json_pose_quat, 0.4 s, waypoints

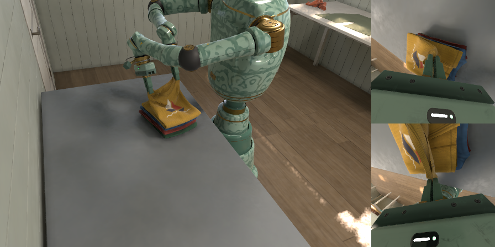R 333 -8 987, -12 40 -91, 26 -87 -42, 3. L 475 53 972, -13 39 -91, 26 -87 -41, 5. Base. Camera 724 1144 1641, -29 -74 -60, -94 33 5
{"right": {"position": [0.333, -0.008, 0.987], "rotation": [0.213, -0.966, -0.142, 0.029], "gripper": 0.003}, "left": {"position": [0.475, 0.053, 0.972], "rotation": [0.209, -0.967, -0.144, 0.035], "gripper": 0.005}, "base": [0.000, 0.000, 0.000]}

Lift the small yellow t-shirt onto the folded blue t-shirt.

{"right": {"position": [0.337, -0.024, 0.964], "rotation": [0.232, -0.962, -0.142, 0.030], "gripper": 0.000}, "left": {"position": [0.478, 0.041, 0.953], "rotation": [0.221, -0.964, -0.144, 0.034], "gripper": 0.000}}
